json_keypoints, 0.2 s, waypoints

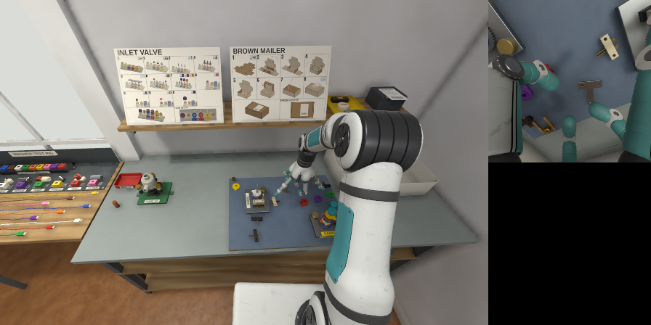R 583 -44 147, -3 1 -100, 98 20 -3, 48, tips 0 -32 134, 113 -37 129, 19 26 133, -19 26 133, -108 -35 134. Base. Camera 24 188 857, 71 1 -71, 2 -100 0
{"arm": {"points": [587.0, -45.7, 266.7, 549.5, -51.1, 147.8, 616.6, -37.6, 145.8], "thumb": [0.0, -32.0, 133.5], "index": [112.5, -36.6, 129.5], "middle": [18.7, 26.1, 133.2], "ring": [-19.3, 26.2, 133.4], "little": [-107.7, -34.9, 133.9]}, "base": [0.0, 0.0, 0.000]}

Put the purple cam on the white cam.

{"arm": {"points": [595.3, -101.8, 258.0, 560.1, -110.2, 138.5, 626.6, -93.3, 137.4], "thumb": [0.0, -32.1, 133.5], "index": [111.8, -36.6, 129.9], "middle": [18.8, 26.9, 133.8], "ring": [-18.7, 25.8, 133.3], "little": [-111.1, -35.9, 130.6]}, "base": [-0.2, 0.0, 0.000]}
